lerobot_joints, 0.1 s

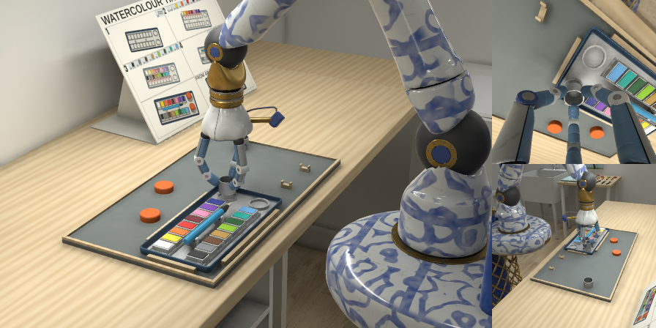R joints 4 22 0 115 -1 43 -94, 466 -30 53, 0 -1 -100, -1 100 -1, 26, tips 0 -20 145, 17 11 146, -19 10 145. Torso joints 528. Base. Camera -178 1164 716, 41 -81 -42, -89 -45 0
{"j1.pos": 4.1, "j2.pos": 21.9, "j3.pos": 0.2, "j4.pos": 115.1, "j5.pos": -0.8, "j6.pos": 42.9, "j7.pos": -93.9, "grip.pos": 18, "thumb_x.pos": 0.0, "thumb_y.pos": -20.4, "thumb_z.pos": 145.4, "index_x.pos": 17.4, "index_y.pos": 10.5, "index_z.pos": 145.5, "middle_x.pos": -19.0, "middle_y.pos": 10.4, "middle_z.pos": 145.4, "t1.pos": 527.5, "forward.pos": 0.0, "left.pos": 0.0, "turn_left.pos": 0.0}

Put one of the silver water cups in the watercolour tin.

{"j1.pos": 4.3, "j2.pos": 22.3, "j3.pos": 0.2, "j4.pos": 115.3, "j5.pos": -0.8, "j6.pos": 42.4, "j7.pos": -94.0, "grip.pos": 8, "thumb_x.pos": 0.0, "thumb_y.pos": -9.9, "thumb_z.pos": 140.7, "index_x.pos": 3.6, "index_y.pos": 2.4, "index_z.pos": 138.7, "middle_x.pos": -4.9, "middle_y.pos": 2.3, "middle_z.pos": 138.1, "t1.pos": 527.5, "forward.pos": -0.1, "left.pos": 0.0, "turn_left.pos": 0.0}
